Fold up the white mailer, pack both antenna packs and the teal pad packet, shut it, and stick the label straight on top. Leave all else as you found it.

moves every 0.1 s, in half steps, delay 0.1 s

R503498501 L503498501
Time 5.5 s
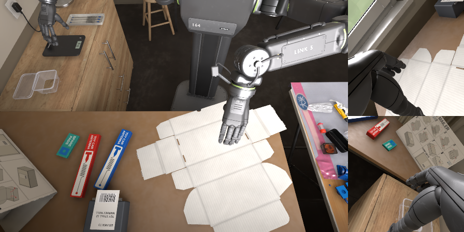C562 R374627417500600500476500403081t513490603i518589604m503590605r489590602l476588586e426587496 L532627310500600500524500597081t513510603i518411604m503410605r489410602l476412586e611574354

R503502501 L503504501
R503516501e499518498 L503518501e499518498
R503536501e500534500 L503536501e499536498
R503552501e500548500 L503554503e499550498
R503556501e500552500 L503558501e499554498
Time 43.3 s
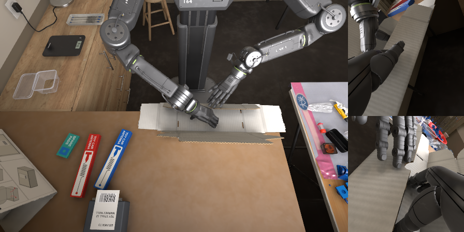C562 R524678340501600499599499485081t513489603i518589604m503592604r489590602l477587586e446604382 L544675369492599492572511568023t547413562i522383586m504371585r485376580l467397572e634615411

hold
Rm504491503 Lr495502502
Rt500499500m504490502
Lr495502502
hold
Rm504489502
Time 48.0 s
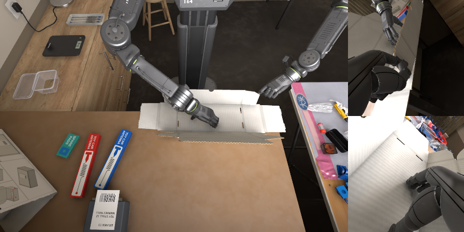C562 R524678340501600499599498485081t512489603i518589604m503589605r489590602l477587586e445604382 L592673365482598487587522544000t527434580i524412604m504466554r491468549l481468546e650591431

L426482464541488509500i500495497e468500416
L421490484542494512500i501494496e467504423
L422498501543500514500e466510430
L432506514541508515500i501494495
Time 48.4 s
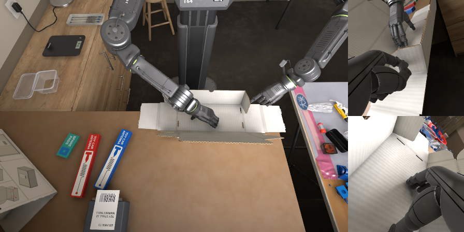C562 R524678340501600499599498485081t512489603i518589604m503589605r489590602l477587586e445604382 L581670359478597509583514554000t527434580i523412605m504466554r491468549l481468546e645591417

Rm502488502 L444510522539514514500
L463508520530512513500i501497497
L485504511517504510500i501497498
L520492487505488502500i502497498
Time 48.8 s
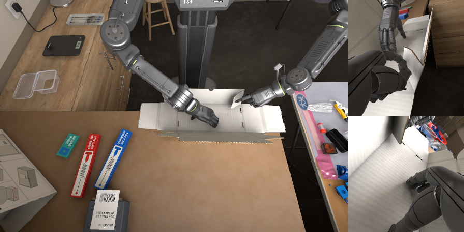C562 R524678340501600499599498485081t512489603i518589604m503590605r489590602l477587586e445604382 L571671362471590533585509552000t527434580i524407600m504466554r491468549l481468546e640594408

L553484466500474496500i501498499
L571488452499472494500i501499500
L576500448503474497500
L577510445504478500500i500502502
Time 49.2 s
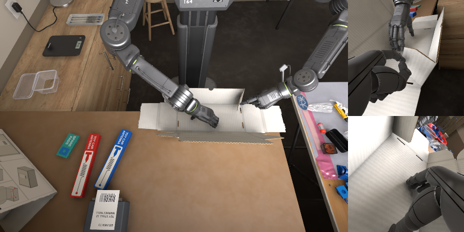C562 R524678340501600499599499485081t512489603i518589604m503590605r489590602l477587586e445604382 L577669358468589532579507560000t527434580i525405598m504466554r491468549l481468546e642593411

Rm503488502 L577516445505478502500i499503502e493528499
L572516441506476504500i499503502e488536492
L566516435507474506500i499503502e480544485
L547514427507476506500e468550472
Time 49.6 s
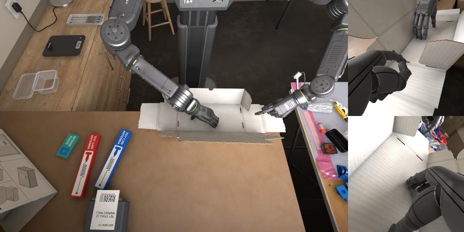C562 R524678340501600499599499485081t512489603i518589604m504590605r489590602l477587586e445604382 L590671348462588530571506571000t527434580i524407600m504466554r491468549l481468546e641597411

L529514420507478506500i500500501e455554461
L508514412504482505500e439554444
L490514415504486505500e428552439
L467510443e445536454
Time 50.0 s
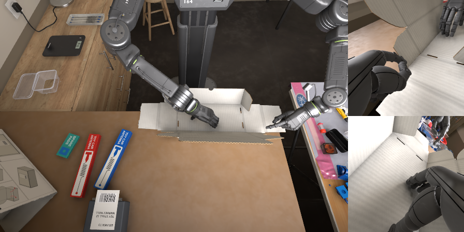C562 R524678340501600499599499485081t512489603i518589604m504590605r489590602l477587586e445604382 L597674334455585529561505579000t527434580i524408602m504466554r491468549l481468546e634606405

Rm502488502 L452506479
L456492525499500498500
L466478558496504495500
L468466573492510492500
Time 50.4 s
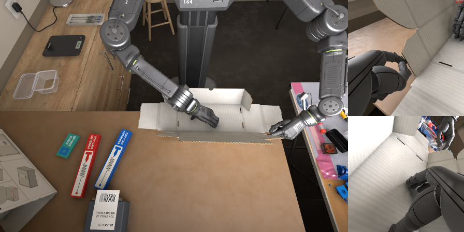C562 R524678340501600499599498485081t512489603i518589604m504590605r489590602l477587586e445604382 L591675328453584528558505581000t527434580i524407602m504466554r491468549l481468546e629609401

L458464570491518489500
L442466551487524486500
L429474533483526481500
L421484514479520476500i502501500
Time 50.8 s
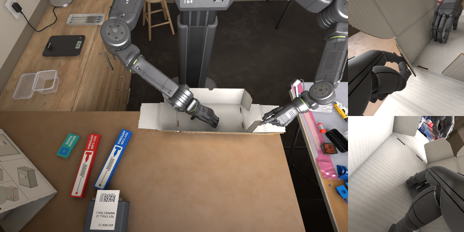C562 R524678340501600499599499485081t512489603i518589604m504588605r489590602l477587586e445604382 L585670339461588527565505576000t527434580i523407602m504466554r491468549l481468546e638604409

Rm502490503 L421494499473512472500e487478471
Rm501490503 L426502486468504472500e483476466
L436508477467500475500i502498499
L456506480472500480500
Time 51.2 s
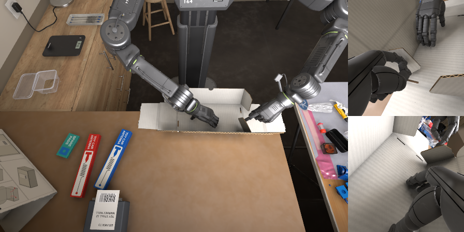C562 R524678340501600499599499485081t512489603i518589604m504589605r489590602l477587586e445604382 L573669340477596517572505569000t527434580i524410602m504466554r491468549l481468546e637600405

Rm501490502 L481498491478502483500
L524480511485510485500
L565468531487518486500i500498500
L592474547491522489500
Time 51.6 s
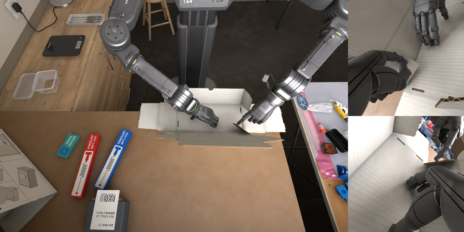C562 R524678340501600499599498485081t512489603i518589604m504589605r489590602l477587586e445604382 L569669338488599503573507568000t527434580i526408602m504466554r491468549l481468546e636597403

L600490559492520492500i499499500
Rm501491502 L601504563493520494500i499501500
L599512564492520492500
L598516560487522490500
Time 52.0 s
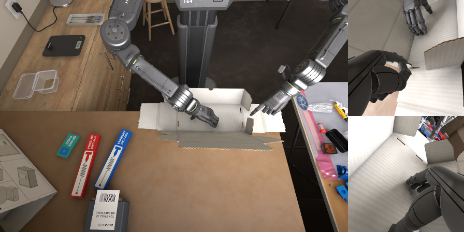C562 R524678340501600499599499485081t512489603i518589604m504589605r489590602l477587586e445604382 L586666346494600498581506558000t527434580i525407602m504466554r491468549l481468546e644594416

L597520558484524487500
L594522557480526485500
Rm501492503 L586522554480526485500
L560514537484518489500
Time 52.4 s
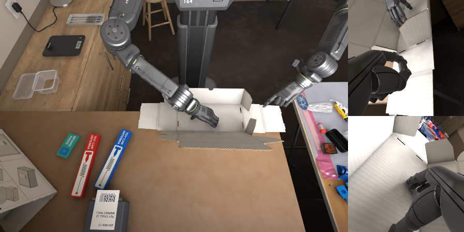C562 R524678340501600499599499485081t512489603i518589604m504589605r489590602l477587586e445604382 L603669356500599489589505546000t527434580i524408602m504466554r491468549l481468546e649592429

hold
hold
Rm501492502
hold
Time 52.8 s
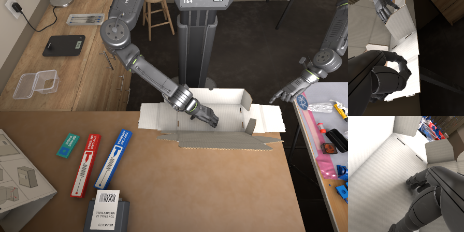C562 R524678340501600499599498485081t512489603i518589604m504589606r489590602l477587586e445604382 L610671360503598482592504538000t527434580i524408602m504466554r491468549l481468546e651590434

hold
L508508508494506496500
Rm501493502 L521522517485516491500
L531534526475522487500
L536540528470526485500
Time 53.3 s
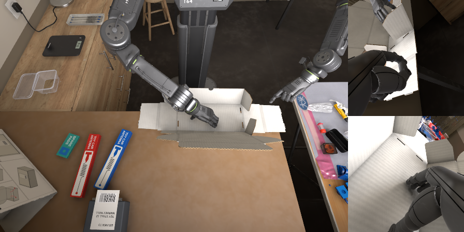C562 R524678340501600499599498485081t512489603i518589604m503589606r489590602l477587586e445604382 L612673361504598479594504535000t527434580i524408602m504466554r491468549l481468546e651590435

L534550518468526486500
L527560502466526486500
L515554480472520490500
Rm501493502 L508534462
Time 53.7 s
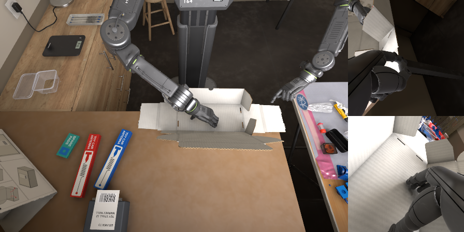C562 R524678340501600499599499485081t512489603i518589604m503589605r489590602l477587586e445604382 L618681363507592461598501520000t527434580i524408602m504466554r491468549l481468546e651591437

L502500464493506499500
Rm501494501 L500464476497502503500
L494430487504498514500
L486404493512494523500
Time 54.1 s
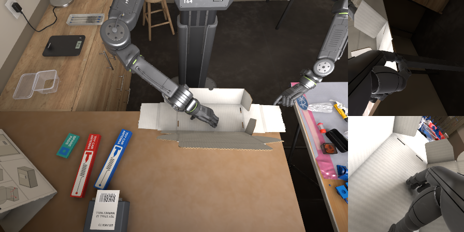C562 R524678340501600499599498485081t512489603i518589604m504589605r489590602l477587586e445604382 L619683358506588454599501515000t527434580i525408602m504466554r491468549l481468546e650595434

Rm501494502 L474400496521488528500i499500500
Rm501494503 L465410500525480528500
L459426505527472528500i497500500
L457438507526468526500
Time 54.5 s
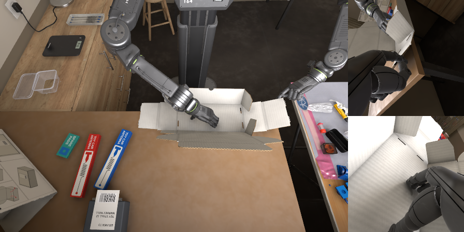C562 R524678340501600499599499485081t512489603i518589604m503590605r489590602l477587586e446604382 L615668357496592462597513521000t527434580i526408602m504466554r491468549l481468546e652589437

L454450509526466524500
L450460511524464525500i496499500
L447468510524462525500i496498500
Rm503492502 L446472510521462524500
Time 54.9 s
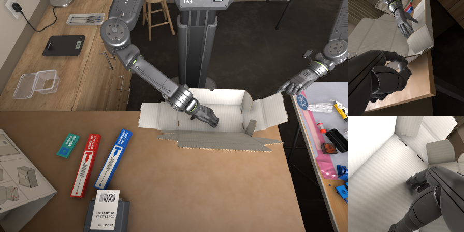C562 R524678340501600499599499485081t512489603i518589604m502591605r489590602l477587586e445604382 L608659360489596475588521541000t527434580i525410602m504466554r491468549l481468546e652586440

L446474510521462524500i497496499
L444476511521462524500i498497499
Rm504492503 L445480513521462524500i500497499
L445484513518462523500i500497499
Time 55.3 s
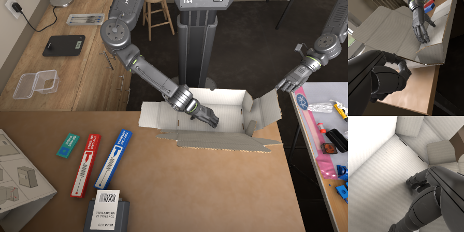C562 R524678340501600499599499485081t512489603i518589604m502590605r489590602l477587586e445604382 L599655362480597484574526563000t527434580i521408603m504466554r491468549l481468546e653585442

L445490513515462524500
L446494510512464523500i501498499
L447496510510466524500
Rm504491502 L447498510509470522500
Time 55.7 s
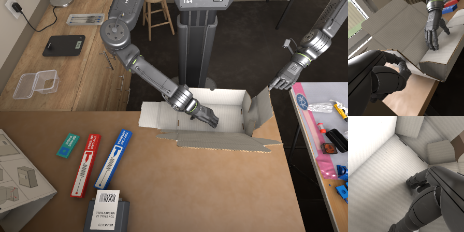C562 R524678340501600499599499485081t512489603i518589604m503591605r489590602l477587586e445604382 L590653364471595487554527580000t527434580i521406602m504466554r491468549l481468546e653585442

L450498511509470522500i502498498
L450500511509468522500
L450502511508464523500i503500499
L449502509503460523500i503501500
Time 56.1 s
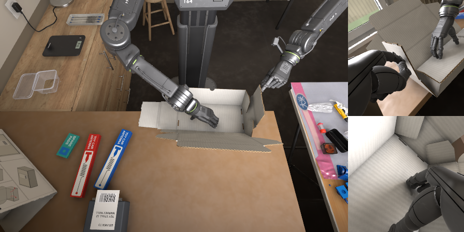C562 R524678340501600499599499485081t512489603i518589604m503590605r489590602l477587586e445604382 L581653365462591487535527589000t527434580i522405601m504466554r491468549l481468546e652587441

Rm504491502 L449502509501458522500i503501500e493530473
L451502508498456520500i502501500e490534467
L453502507498456520500i501502501
L464502507496464517500i501502501
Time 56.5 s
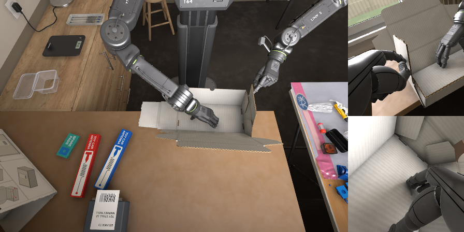C562 R524678340501600499599499485081t512489603i518589604m503590605r489590602l477587586e445604382 L573653367455587479510528595000t527434580i525406600m504466554r491468549l481468546e651591437

Li501502501
Rm504490502 L488500503500492504500i501502501
Li501503501
Li500503501
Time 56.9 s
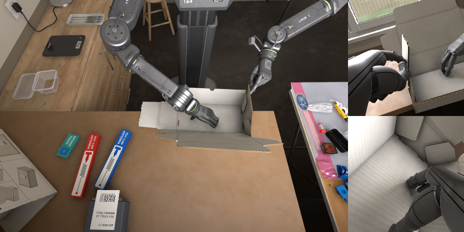C562 R524678340501600499599499485081t512489603i518589604m503590605r489590602l477587586e445604382 L569654367452583470492530595000t527434580i525407601m504466554r491468549l481468546e650596433

L498500501500500500500
Li500502501
hold
Li500499500
Lt500507508i498500501m500501504r500501501
Lt497526521i497502502m500498523r500503514l501503504
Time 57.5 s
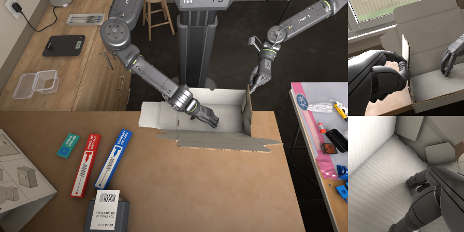C562 R524678340501600499599499485081t512489603i518589604m503590605r489590602l477587586e446604382 L568654367452583471492529595000t527434580i525408602m504466554r491468549l481468546e650596433

Lt491557526i496506503m499475545r499491540l501501524
Lt488564516i497504502m499455544r498457551l498480543
Lt488551503i497502501m499448526r498444537l492448536
Rm503489503 Li497501500r499455513l494447516
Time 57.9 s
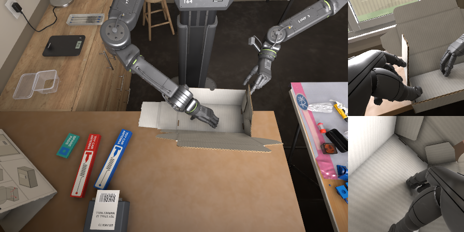C562 R524678340501600499599499485081t512489603i518589604m503590605r489590602l477587586e446604382 L569654367452583471492529595042t520483607i520410604m504447599r491460590l482470572e650596433

Lt496512497m500483500l498463496
Lr500489498l501487495
Ll501494497
L498500501499500498500i500502501
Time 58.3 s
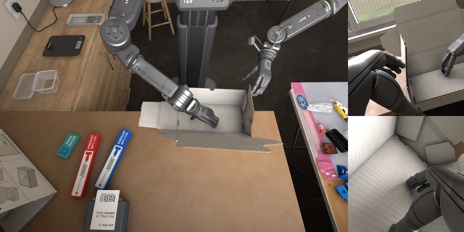C562 R524678340501600499599499485081t512489603i518589604m503590605r489590602l477587586e445604382 L569654367452583471492529595081t513510603i517410603m503411606r490414603l476415587e650596433

L496502491489496494500i500503501
L493502479475490491500
L493508479463488490500i501502501
Rm504489502 L493512488459490491500
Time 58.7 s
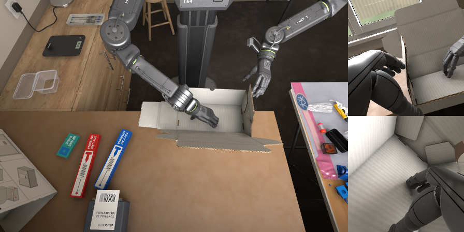C562 R524678340501600499599499485081t512489603i518589604m503590605r489590602l477587586e445604382 L568654366455582465491535593081t512511603i517412604m503411605r490410602l477412586e649598432

L494516496459492491500i501500500
L494516496463494494500i501501500
L494514487472498497500
L494508476
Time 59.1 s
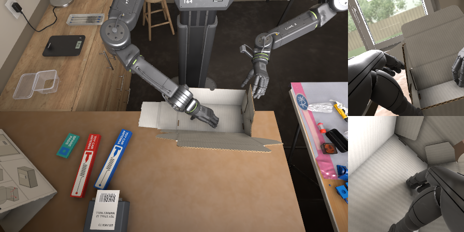C562 R524678340501600499599499485081t512489603i518589604m503590605r489590602l477587586e445604382 L568656363461573444488556582081t512511603i517413605m503411605r490410602l477412586e646606430

L495504467i501502500
L495500463i501503501
L497500462e492502477
L497498462t500499501i501503501
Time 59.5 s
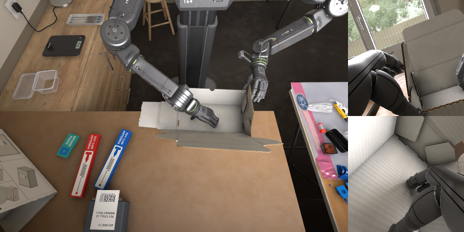C562 R524678340501600499599499485081t512489603i518589604m503590605r489590602l477587586e446604382 L568657358461570439488561578081t512512603i517415605m503411605r490410602l477412586e645609428

L492500471504510498500t500498501i501503501
L488500481506522498500
L484500489507532497500t500495502i501502501
Rm504489502 L482502493507536497500i501502500
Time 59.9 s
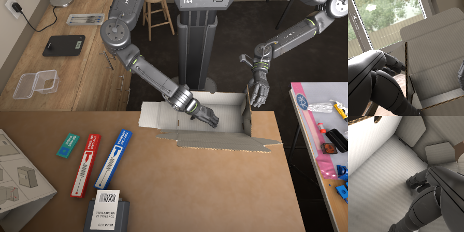C562 R524678340501600499599499485081t512489603i518589604m503590605r489590602l477587586e446604382 L567657353459571442492560579081t512514602i517417606m503411605r490410602l477412586e644608425

L480502493509538496500t501493502
L480502493510536493500t501493503
L477502492512534493500t501492503i502499500
L475504493516528491500
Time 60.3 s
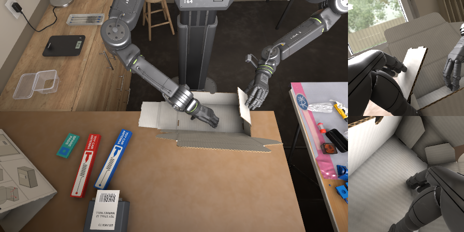C562 R524678340501600499599499485081t512489603i518589604m503589605r489590602l477587586e446604382 L564657352450574456510556582081t512514602i517419606m503411605r490410602l477412586e645605425

L475506493518524490500t501492503i502501501
R495512509503500507500t500502501i500498501m502493502r500497500l500499501 L475506493519520488500
R497486508502512506500t500506502i500497501m501496501 L481504495515514489500i501503501
R498454512503526503500t500514503i500493502m500495501r500496500l500497501e490438487 Lt501493502
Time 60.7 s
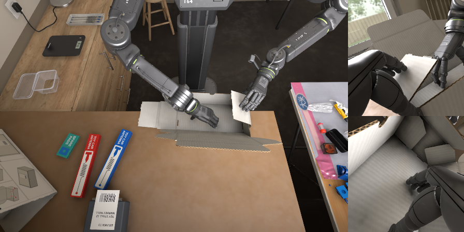C562 R524678340501600499599499484081t512489603i518589604m503588605r489589602l477587586e445604381 L561658352449580470525547584081t513511603i518417606m503411605r490410602l477412586e645602422

R500424511503536501500t501526503i499487503m500492500l500498501e480418489
R501404513499542498500t501530502i499484503m500491500r500495500l500497502e475410493
R503402516498544496500t500493498i500503499m500501499r500497500e472424501 Lt499498501
R501404517498546494500t500486498i500508498m500501499r500495500l500499501e472438506 Lt499500500
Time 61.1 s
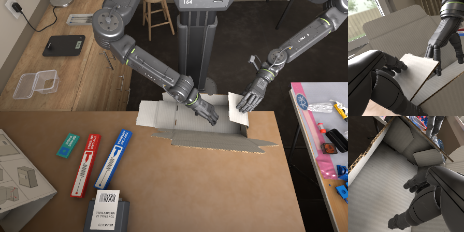C562 R524668341500600499594500467051t513513607i517576608m503579606r489584602l477584588e442593380 L559659351450583475529543585081t514506604i519416606m503410605r490410602l477412586e644601419

R505404511497544493500t500502497i500495498m500496499r500496500l500497501 Lt499501500i499504501
R510402502497542493500t500499500i501500500m500496500r500495500l500497501 Lt499502499
R519400488497540493500t500514500i500493501m500493500r500496500l500496502 Lt499504499
R526398474494538492500t500495499i500502499m500498500r500495500l500496502 Lt500503499
